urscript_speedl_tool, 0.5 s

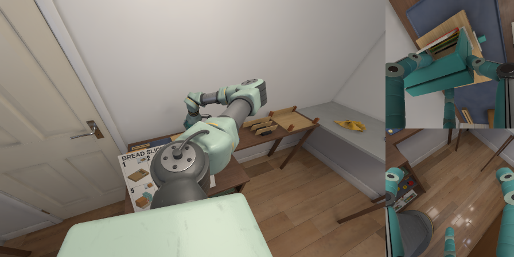R 413 299 -75, 38 67 64, 67 28 -69, 142, tips 0 -82 147, 71 41 147, -71 41 147. L 9 540 640, 4 97 26, 43 22 -87, 59, tips 0 36 146, 33 -19 146, -33 -20 146. Base. Head 80 40. Camera 709, 0 65 76, 100 0 0

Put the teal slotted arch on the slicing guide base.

speedl(in_tool([0.000, 0.000, 0.000, 0.00, 0.00, 0.00]), a=5) # right
rq_move(0) # right
set_thumb([0.000, 0.000, 0.000]) # right
set_index([0.000, 0.000, 0.000]) # right
set_middle([0.000, 0.000, 0.000]) # right
speedl(in_tool([-0.011, -0.007, 0.002, -0.04, 0.00, 0.00]), a=5) # left
rq_move(176) # left
set_thumb([0.000, 0.000, 0.000]) # left
set_index([0.000, 0.000, 0.000]) # left
set_middle([0.000, 0.000, 0.000]) # left
set_base([0.000, 0.000, 0.000])
set_head([0.00, 0.00])
